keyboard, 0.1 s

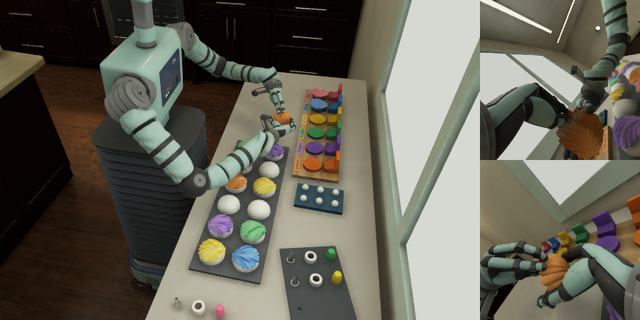R 149 831 1182, -8 10 99, 98 21 6, 72, tips 13 -3 105, 17 82 105, 3 82 105. L 145 795 1183, 23 61 -75, -1 78 63, 0, tips 12 -32 105, 18 -43 106, 3 -45 105. Base. Camera 1811, 0 66 75, 100 1 0

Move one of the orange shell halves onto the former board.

R> x1 thumb 0 -2 0 index 0 2 0 L> x1
